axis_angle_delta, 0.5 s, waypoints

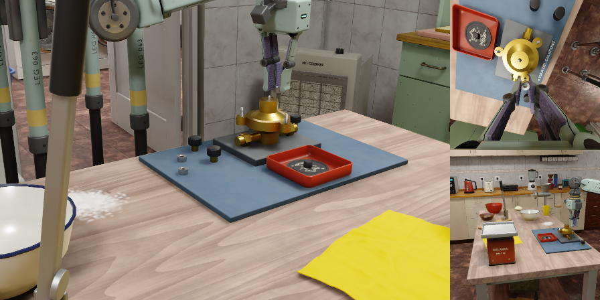R 656 97 122, 0 0 -100, -98 -21 0, 14. Camera 1341 -631 371, -70 61 -36, 65 76 2

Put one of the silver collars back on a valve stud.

position: 0.0 0.0 -3.0; rotation: -0.51 -0.82 0.27 0.1; gripper: 1.0
